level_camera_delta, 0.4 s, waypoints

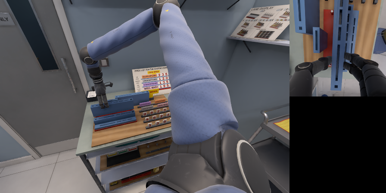R -290 496 645, 4 100 1, 30 0 -95, 28, tips 0 -26 176, 15 25 178, -15 24 177. Base. Head -51 33. Camera 1516, 0 55 83, 100 0 0

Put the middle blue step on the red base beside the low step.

R500523500500500499485t500526489i500478491m500479492 B500500500
